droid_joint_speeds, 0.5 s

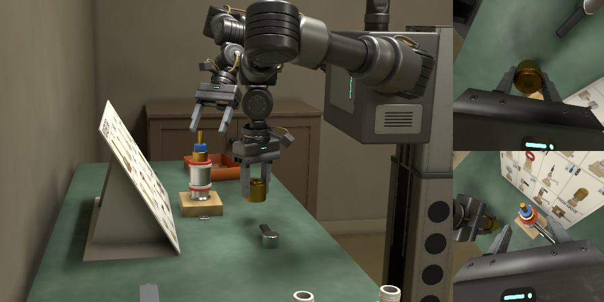R joints 106 12 -96 114 -54 -14 -47, 498 68 1022, 33 53 -78, 85 -52 1, 72. L joints 106 29 -114 133 -69 0 135, 393 201 896, 0 0 -100, 83 56 0, 50. Torso joints 696. Base. Camera 591 1472 1281, -10 -97 -22, -100 10 1

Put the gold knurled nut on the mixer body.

[-0.14, 0.52, -0.05, -0.01, 0.12, 0.14, -0.54, 0.34, 0.38, -0.05, 0.17, -0.19, -0.06, 0.54, 0.38, 0.63, -0.002, 0.000, 0.000, 0.000]
